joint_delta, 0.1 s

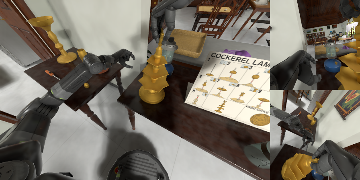R joints 130 22 -88 78 112 -70 4, 540 10 349, 0 0 -100, 56 83 0, 13, tips 12 28 124, 17 50 124, 4 60 125, -12 68 121, -29 77 109. L joints 60 49 -41 106 56 -37 43, 620 145 183, 34 -61 -71, -86 9 -50, 24, tips 15 -19 125, 15 -74 126, 6 -43 74, -10 -41 66, -21 -39 59. Torso joints 168. Base. Camera 168 19 501, 61 16 -78, 21 -98 -4

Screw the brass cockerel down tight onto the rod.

R545498449539442521680487t509532487i503487494m500493497r500495499l499496500 L502499500500499498501501t500500500i500501500m500499499r500500500l500500499 B500500500
